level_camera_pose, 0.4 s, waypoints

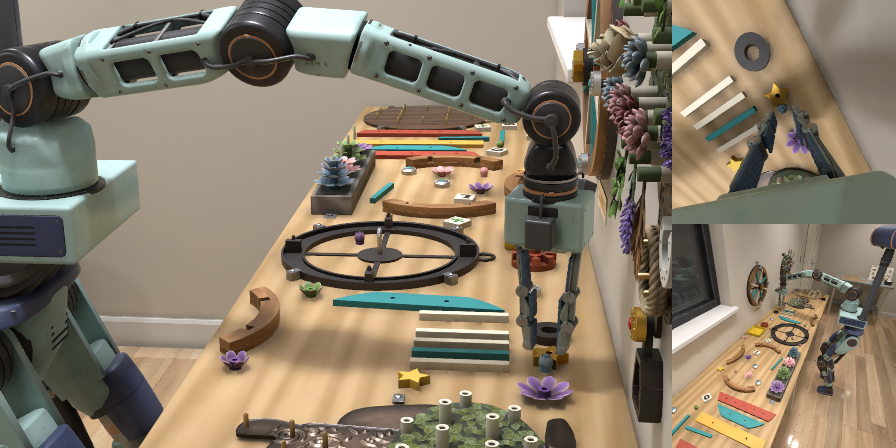R 248 514 1216, 2 100 5, 90 0 -44, 29. Base. Camera 1368, -1 29 96, 100 3 0
R562629554502600505590500456029 B500500500

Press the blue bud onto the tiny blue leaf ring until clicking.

R562635555502600505590500456029
